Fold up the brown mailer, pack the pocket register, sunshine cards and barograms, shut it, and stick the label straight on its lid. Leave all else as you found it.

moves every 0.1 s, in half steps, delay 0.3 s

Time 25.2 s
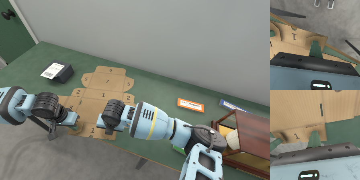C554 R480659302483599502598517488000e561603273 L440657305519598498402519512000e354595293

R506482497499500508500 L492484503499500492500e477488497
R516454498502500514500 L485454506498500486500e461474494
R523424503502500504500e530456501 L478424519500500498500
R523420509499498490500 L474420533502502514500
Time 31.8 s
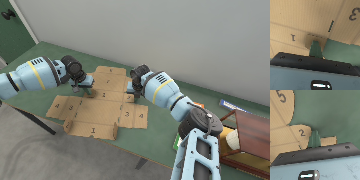C554 R513659348496600500599504488000e556593283 L446659357517599498402517512000e387589302

R474476503503500530500
R468478504502500520500
R462480504501498512500
R462484504
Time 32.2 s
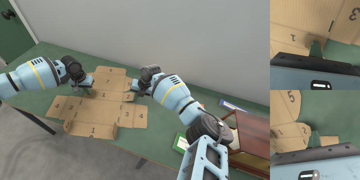C554 R512654348472596503595528489000e562595278 L446659357517599498402517512000e387589302

R458484507500500502500
R453488507
R447500508499500494500e469494526
R444510506499500488500
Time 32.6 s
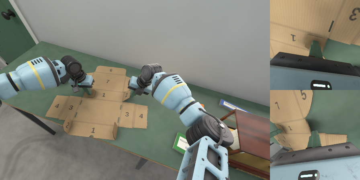C554 R505650349463593504592537490000e561595279 L446659357517599498402517512000e387589302

R446520506498500484500
R454528505498500482500
R466534506498500482500
R476534505498500484500
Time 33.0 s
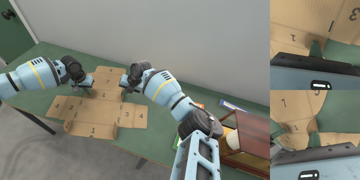C554 R494649350467594504594533490000e555594284 L446659357517599498402517512000e387589302

R486534504499500488500
R492530501499500492500
R498520500
hold
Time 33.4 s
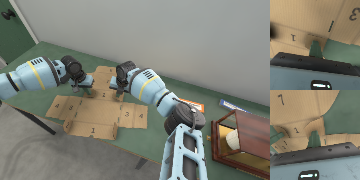C554 R487656351479598502597521489000e545595289 L446659357517599498402517512000e387589302

hold
R510478499501502508500 L494484501497500492500
R520444500499502512500 L486454502496500486500
R533416506494500497500 L476422503502500498500
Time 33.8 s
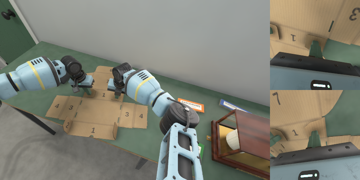C554 R486659351483599502598517489000e542596290 L446659357517599498402517512000e387589302

R535414508485498478536 L473416493507500511500
R526446513481498474500 L477446476516498514500
R518482516480500482500 L481480460523498509500e435480493
R514500517481500488500 L486496449527498505500
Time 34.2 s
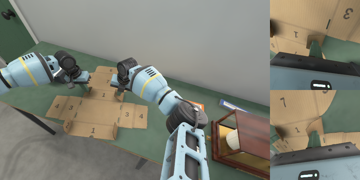C554 R490649351481598500597519488000e546592289 L443650357521598498403521512000e380586303

R512496517483498490500 L488490447529498503500
R507498509487498493500 L489492435532498502500
L485494425538498502500
L484494415542498501536
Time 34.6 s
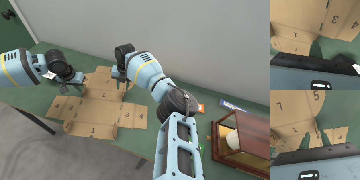C554 R494642355495599487599504487036e536585296 L439642350513598514402511513000e367581302

L483492403549496502500
L482490393555496504500
L483492391551498502500e503538490
L486496397542498499500e517542494
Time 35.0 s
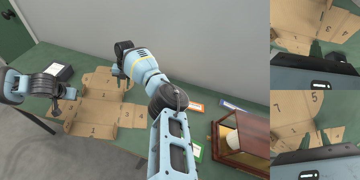C554 R495641356497598481599500488036e531583298 L436640337512592537401507514000e355582298

L489504419526498499500e522540496
L494510444
L497508470502500502500
L499506488
